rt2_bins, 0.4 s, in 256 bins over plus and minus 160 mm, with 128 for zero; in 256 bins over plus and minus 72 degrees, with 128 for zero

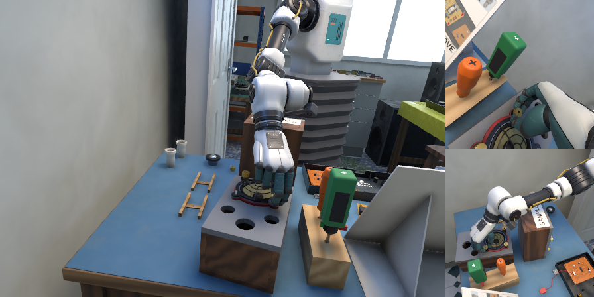R 544 -585 135, -1 0 -100, 94 -33 -1, 11, tips 19 36 123, 24 63 125, 6 61 125, -10 43 56, -22 42 51. Base. Camera 986 -962 456, -82 45 -36, 46 89 7

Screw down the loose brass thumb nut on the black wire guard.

0 128 128 128 128 127 136 218 126 127 128 128 127 127 128 128 128 128 128 128 128 128 128 128 128 128
